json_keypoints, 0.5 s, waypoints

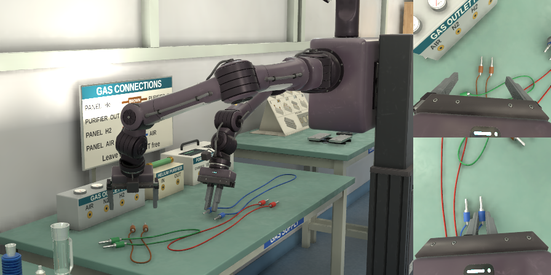R 393 233 768, -2 42 -91, 100 5 0, 14. L 488 498 832, 26 -33 -91, -78 -62 0, 110. Base. Camera -529 1766 1307, 51 -84 -17, -85 -52 0
{"right": {"points": [395.1, 182.6, 876.9, 375.4, 232.4, 768.2, 409.8, 234.1, 768.2]}, "left": {"points": [456.3, 538.0, 940.9, 436.6, 457.9, 832.2, 538.4, 538.8, 831.9]}, "base": [0.0, 0.0, 0.000]}

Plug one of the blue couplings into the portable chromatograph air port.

{"right": {"points": [404.2, 93.5, 916.6, 405.6, 145.3, 807.9, 425.5, 140.6, 807.9]}, "left": {"points": [456.2, 537.6, 941.2, 436.6, 457.5, 832.4, 538.4, 538.3, 832.2]}, "base": [-0.1, 0.2, 0.000]}
